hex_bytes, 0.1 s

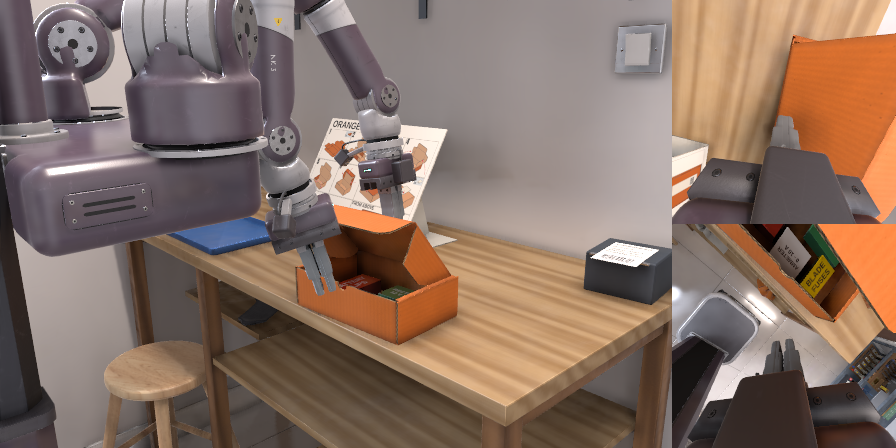R -27 317 837, 27 96 11, 96 -28 6, 6. L 95 292 1038, 13 98 -12, -71 1 -70, 0. Base. Camera 428, -1 26 96, 100 3 0

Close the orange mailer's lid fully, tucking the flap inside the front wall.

8447FF7BA8527949AEFF07CD82D82A800800800FFF800800800
